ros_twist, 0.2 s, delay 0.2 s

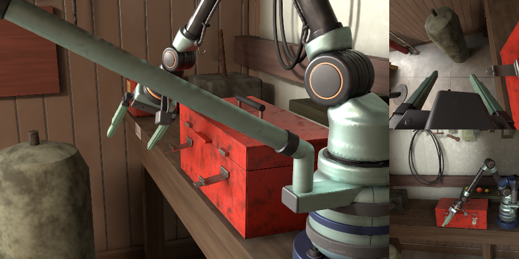R 448 243 812, 56 30 -77, -3 -92 -39, 80. Camera -556 419 1096, 92 -29 -26, -30 -95 -2

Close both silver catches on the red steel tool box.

twist: {linear: {x: 0.043, y: -0.076, z: -0.131}, angular: {x: 0.00, y: 0.00, z: -0.16}}
gripper: {position: 0.080}
